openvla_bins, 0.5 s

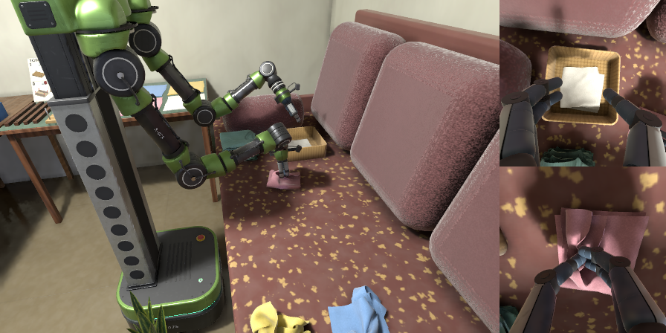R 146 29 1270, 19 81 56, 3 56 -83, 0, tips 0 -4 147, 12 2 146, -12 9 148. L 213 -236 1385, 54 66 52, 15 53 -83, 60, tips 0 39 145, 12 -38 146, -12 -38 146. Base. Camera 1454, -5 -84 -55

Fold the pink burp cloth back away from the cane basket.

128 129 128 128 128 128 0 128 131 126 128 125 126 128 126 126 128 128 128 128 128 128 122 128 128 128 128 128 128 128 128 128 128 128 128
